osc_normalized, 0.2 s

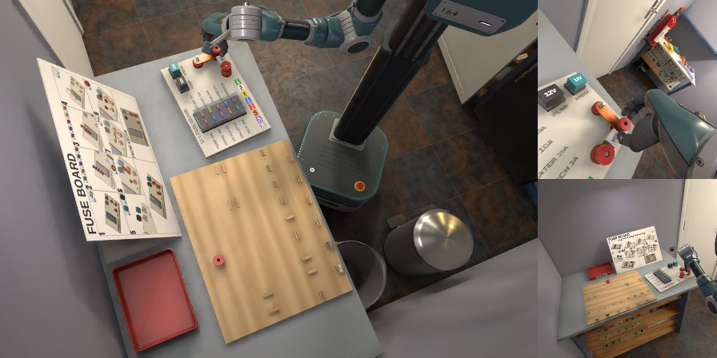R 148 -528 65, -1 0 -100, -51 -86 1, 30, tips 14 25 124, 24 69 126, 6 71 125, -10 41 57, -22 41 51. Base. Camera 796 -244 1045, -32 -2 -95, -31 95 8

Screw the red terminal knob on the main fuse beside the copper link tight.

[-0.009, 0.001, 0.007, -0.003, 0.002, 0.650, 0.21, 0.000, 0.000, 0.000, 0.000, 0.000, 0.000, 0.000, -0.010, 0.000, 0.007, -0.015, 0.005, 0.006, -0.013, 0.028, 0.000, 0.000, 0.000]
